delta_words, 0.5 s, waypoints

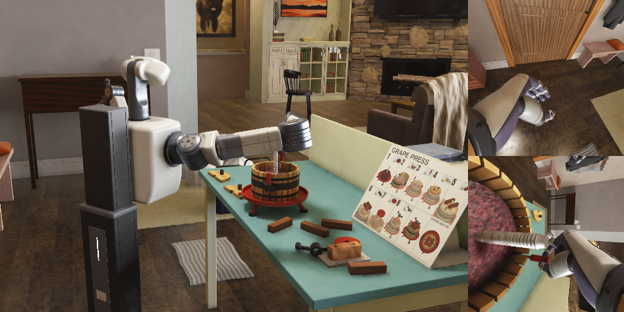R 199 502 2001, 36 74 57, -83 -3 55, 3, tips 15 34 124, 16 60 125, 6 45 63, -11 43 56, -22 42 51. L -668 452 2442, -1 73 69, 94 -23 25, 27, tips 15 -26 125, 21 -67 125, 4 -67 125, -12 -68 121, -27 -70 109. Base. Camera 714, 0 25 97, 100 0 0

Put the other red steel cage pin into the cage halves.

R down 6 away 1 tipaway 0 close 3t502516495i503484494m500500500r500500500l500500500 L right 0 open 1t500500500i500499500m499500500r500499500l500500500 B500500500
